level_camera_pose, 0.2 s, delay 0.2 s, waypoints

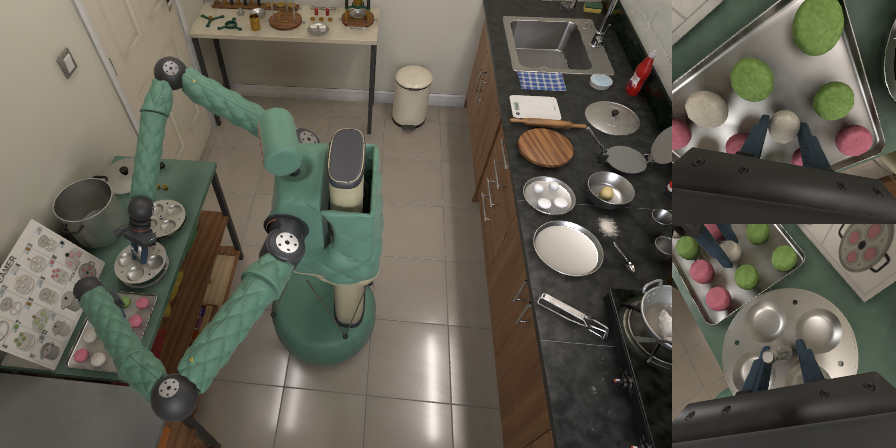R -761 1432 928, -24 87 -44, -88 0 47, 34. L -799 1473 704, 0 100 0, 76 0 65, 40. Base. Camera 2274, -2 80 60, 100 2 0
R310858482476587456412500547034 L300868426500600500576500565040 B500500500

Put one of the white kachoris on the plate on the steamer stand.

R313846496476587456412500548033 L300853434500600500576500565040 B500500499
